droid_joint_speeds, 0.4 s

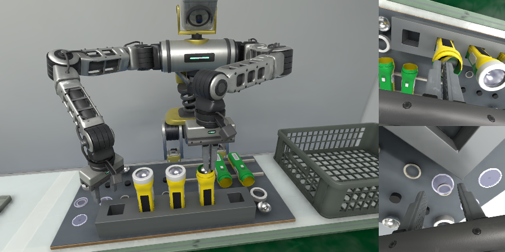R joints 96 51 -125 89 93 -71 -13, 435 -340 58, -14 -14 -98, 76 -65 -2, 48. L joints 93 -2 -96 56 -85 87 -122, 516 -40 190, 1 1 -100, 0 -100 -1, 5. Torso joints 461. Base. Camera 957 -138 520, -89 10 -44, 12 99 -2

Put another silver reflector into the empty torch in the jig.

[0.00, 0.01, 0.00, 0.02, -0.01, 0.00, 0.01, 0.57, 0.07, 0.01, 0.04, 0.02, 0.03, 0.07, 0.02, 1.00, 0.002, 0.000, 0.000, 0.000]
